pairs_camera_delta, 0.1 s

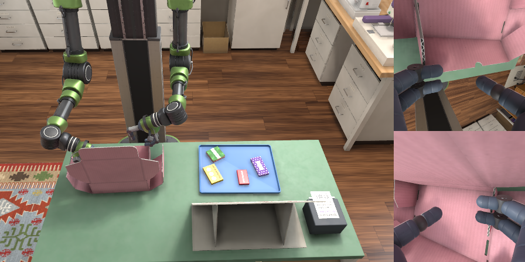R -391 175 1241, 47 82 33, -88 47 9, 43, tips 0 -31 129, 12 30 131, -12 28 130. L -252 48 1345, -48 62 62, -87 -28 -40, 42, tips 0 30 130, 12 -29 130, -12 -29 131. Base. Camera 1971, 1 -68 -74

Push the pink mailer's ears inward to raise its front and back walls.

R: position x=+0 y=+6 z=+9 rotation rx=+0.5 ry=+1.2 rz=-0.9 grip=+9 thumb thumb_x=+0 thumb_y=+1 thumb_z=+0 index index_x=+0 index_y=+0 index_z=+0 middle middle_x=+0 middle_y=+18 middle_z=+5 | L: position x=+1 y=+25 z=-15 rotation rx=+0.1 ry=+0.1 rz=-0.1 grip=+1 thumb thumb_x=+0 thumb_y=+0 thumb_z=+0 index index_x=+0 index_y=+0 index_z=+0 middle middle_x=+0 middle_y=+0 middle_z=+0 | base forward=+0 left=+0 turn_left=+0.0
